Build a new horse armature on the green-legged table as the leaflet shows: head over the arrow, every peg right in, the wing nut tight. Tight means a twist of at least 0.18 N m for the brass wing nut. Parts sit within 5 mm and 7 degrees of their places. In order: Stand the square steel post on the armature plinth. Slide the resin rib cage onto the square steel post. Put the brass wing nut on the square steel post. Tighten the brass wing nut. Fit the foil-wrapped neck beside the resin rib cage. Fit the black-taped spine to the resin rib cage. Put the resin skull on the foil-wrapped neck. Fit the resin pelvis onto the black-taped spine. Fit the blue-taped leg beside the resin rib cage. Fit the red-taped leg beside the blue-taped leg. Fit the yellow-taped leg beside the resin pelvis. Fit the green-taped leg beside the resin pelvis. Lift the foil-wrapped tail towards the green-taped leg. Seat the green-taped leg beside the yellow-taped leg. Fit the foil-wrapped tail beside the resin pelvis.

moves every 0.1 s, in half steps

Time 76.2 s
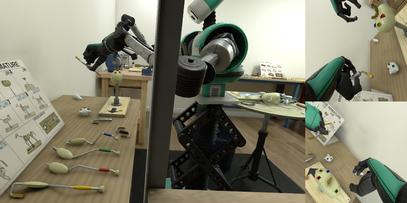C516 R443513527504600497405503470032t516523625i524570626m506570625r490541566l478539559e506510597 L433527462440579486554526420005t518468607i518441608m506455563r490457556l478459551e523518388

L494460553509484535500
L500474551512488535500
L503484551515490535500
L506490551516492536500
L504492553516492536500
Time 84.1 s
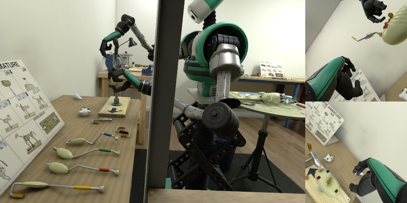C516 R443513527504600497405503470032t516523625i524570626m506570625r490541566l478539559e506510597 L455544460410540484542590486016t517475606i517431608m506457575r490459566l479461559e558552397

L477542426521478473500
L478540431521478473500
L478540434521476473500r500501500
L477540432521478473500e508484482
L478540434521478473500e505484482
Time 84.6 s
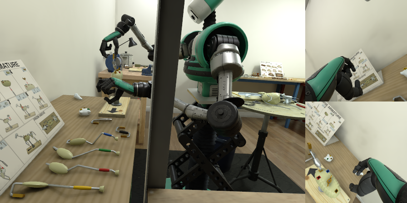C516 R443513527504600497405503470032t516523625i524570626m506570625r490541566l478539559e506510597 L450555442425563478562578511016t517475606i517431608m506457575r490460566l479461559e560550395

L478538434521476476500e502484485
L479536438521476476500e499490490
L479530444521476476500
L480524451518474476500
L480516456518472478500
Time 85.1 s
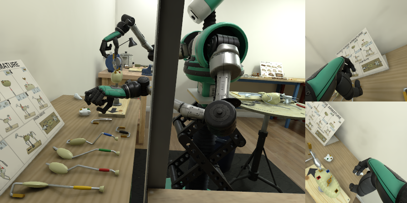C516 R443513527504600497405503470032t516523625i524570626m506570625r490541566l478539559e506510597 L446563427445581477571559538016t517475606i517431608m506457575r490460566l479461559e557550396

L481512461518472478500
L482510465518470478500
L483508467517470480500
L482508465518470481500
L482508465518470481500
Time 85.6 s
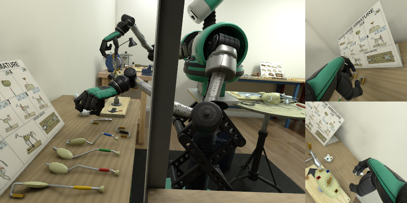C516 R443513527504600497405503470032t516523625i524570626m506570625r490541566l478539559e506510597 L443565417466592480566538564016t517475606i517431608m506457575r490460566l479461559e547554402

L482508465517472480500e465496512
L485508468515474481500e467492508
L486508472514478485500
L491506481509484489500
L493504490506490492500
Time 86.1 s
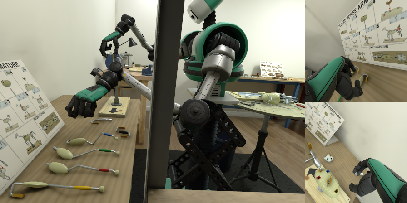C516 R443513527504600497405503470032t516523625i524570626m506570625r490541566l478539559e506510597 L441567410482597486557522579016t517475606i517431608m506457575r490460566l479461559e538553407

hold
hold
hold
B500498501
B499492506
B497481515
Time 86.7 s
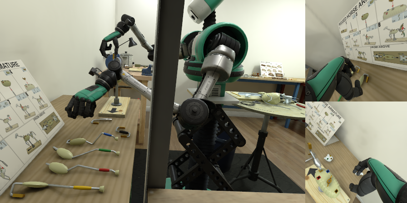C516 R443513527504600498405503469032t516523625i524570626m506570625r490541566l478539559e505510598 L441567410483598487556520581016t517475606i517431608m506457575r490460566l479461559e537552408

R498504507499500499500 B496470524
B495460531
B495452536
B494446541
B494444543
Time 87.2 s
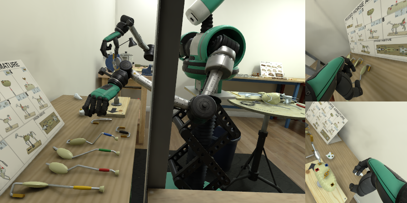C516 R443513534505600498409504459032t516523625i524570626m506570625r490541566l478539559e496510610 L454567417485598485546521586016t517475606i517431608m506457575r490460566l479461559e549552426

B494445543
R499502501 B495447541
B495452537
B495461530
B495471522
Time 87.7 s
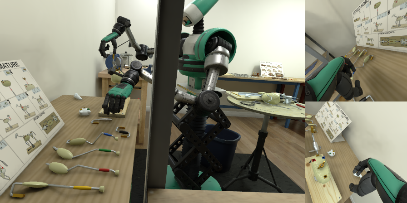C516 R439513541506600498415504448032t516523625i524570626m506570625r490541566l478539559e484510625 L465567426487598483535520591016t517475606i517431608m506457575r490460566l479461559e562553448

L503504497 B497483513
hold
hold
hold
hold
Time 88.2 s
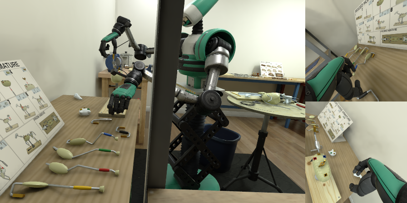C516 R439513541506600499416504445032t516523625i524570626m506570625r490541566l478539559e482510627 L469568427488598483532520593016t517475606i517431608m506457575r490460566l479461559e564553452

hold
hold
hold
hold
hold
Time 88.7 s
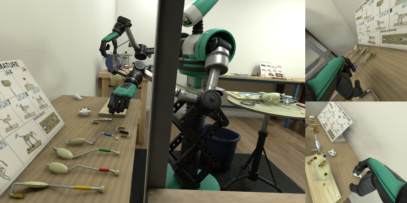C516 R439513542506600499416504445032t516523625i524570626m506570625r490541566l478539559e482510627 L469567428487598483532520592016t517475606i517431608m506457575r490460566l479461559e564553452

hold
R503500503497504497500t499502500i500497500m500498500 L507504505501498499500
R501500499495508494500t500503499i500498499m500499499 L511512506504496496500
R502500490491514490500t500507498i500496499m500497499r500500499l501500499 L521524508509494492500
R502500485488520484500t500501500i500499500m501500500r500499500l501500500 L528534510513492491500
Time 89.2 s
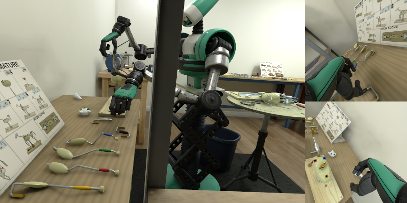C516 R440513540509599495414505450027t515527624i524567625m506569625r490541566l478539559e481510626 L471569429490599486531517594016t517475606i517431608m506457575r490460566l479461559e564553452

R501500480485524481500t500504499i500497500m500498500r500500499 L531538510513490491500
R501498480484528479500t500507498i499496499m500496499r500500497l500500498 L531536510513490491500
R501498480483530478500t500500501i500499500m500499500r500500501l500500501 L523528511510492491500
R503498479483530478500t500500501i500500501r500500501l500500501 L516520509507494493500
R503500479483528478500t500503500i500498500m500499500r500501500l501500500 L508510503
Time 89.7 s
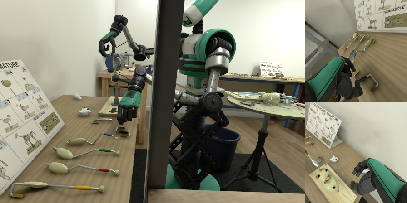C516 R440512534524594477406517470021t515530624i523565625m506567625r490540565l479539559e480511620 L477577431498600495524505597016t517475606i517431608m506457575r490460566l479461559e566555455

R503500479483528478500t500498500i500501500m500500501r500500501l500500501
R503498479483528478500
R503498479483530478500
R503500479483530478500
R504502480483528478500
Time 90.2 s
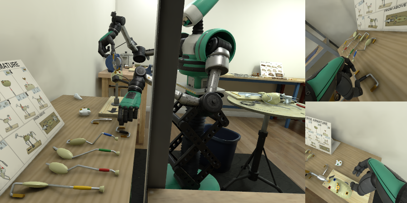C516 R441511527533584456406532490023t515528624i523566625m506567626r490540566l479539560e479514615 L478578431499600496524504597016t517475606i517431608m506457575r490460566l479461559e567556455

R504500480483528478500
R505498479483530478500
R505500479483530478500
R505500479481528479500
R504500478481528479500
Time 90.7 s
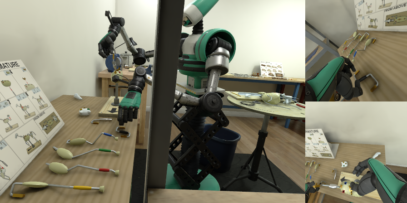C516 R441510520534568436414550507024t515528624i523566625m506567626r490540566l479539560e480518612 L478578431499600496524504597016t517475606i517431608m506457575r490460566l479461559e567556455

R504500478483528478500
R505500479483530478500e499506474
R508500479483528478500
R507502481484526479500
R505500482485524481500
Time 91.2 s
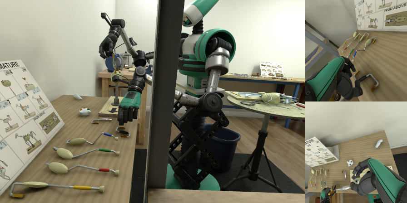C516 R442509513528551419428567518024t515528624i523566625m506567626r490540566l479539560e481521609 L478578431499600496524504597016t517475606i517431608m506457575r490460566l479461559e566556455

R505500488488518487500
R505500493492512491500
hold
hold
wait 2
L503500503
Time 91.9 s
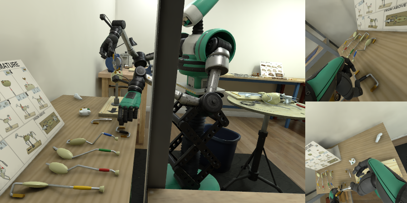C516 R442508510523545414435573520024t515528624i523566625m506567626r490540566l479539560e481523607 L478578431499600496524504597016t517475606i517431608m506457575r490460566l479461559e566556455

R505500506 L504498504
R507500505 L505498506
hold
R503500503
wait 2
L501508501
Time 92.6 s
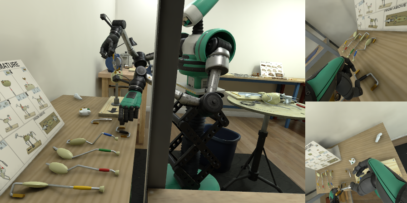C516 R443508510523545414435573520024t515528624i523566625m506567626r490540566l479539560e481523607 L478577431499600496524504597016t517475606i517431608m506457575r490460566l479461559e567556455

L501516501
L500528500
L499536501499500499500
L499538501
L500532503
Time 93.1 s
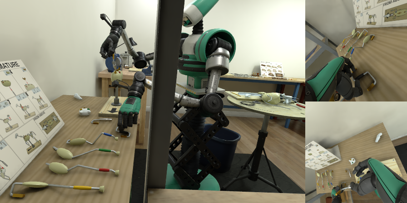C516 R443508510523545414435573520024t515528624i523566625m506567626r490540566l479539560e481523607 L478584431500600495524505597016t517475606i517431608m506457575r490460566l479461559e568557456

L501526501
L501520501
L501514501
L501510501
hold
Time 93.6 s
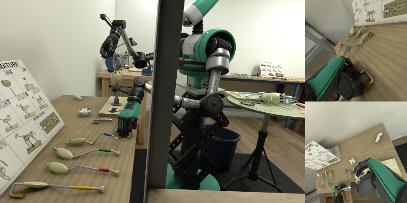C516 R443508510523545414435573520024t515528624i523566625m506567626r490540566l479539560e481523607 L478588431499600495524505597016t517475606i517432608m506457575r490460566l479461559e569557457

hold
Lt501498501i500503500
Lt501496501i501505500
Li501505500
Lt501496500i501505500
